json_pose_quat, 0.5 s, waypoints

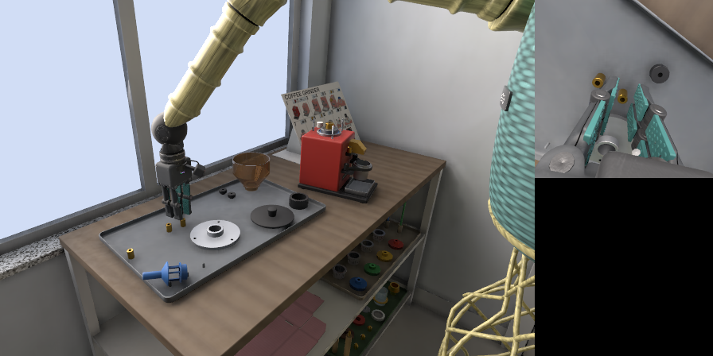R 877 -51 835, 0 0 -100, -7 -100 0, 24. Base. Camera 301 628 1327, 38 -83 -42, -91 -42 1
{"arm": {"position": [0.877, -0.051, 0.835], "rotation": [0.002, 0.999, -0.036, 0.000], "gripper": 0.024}, "base": [0.000, 0.000, 0.000]}

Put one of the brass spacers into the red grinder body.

{"arm": {"position": [0.869, -0.051, 0.828], "rotation": [0.005, 0.999, -0.036, 0.003]}}
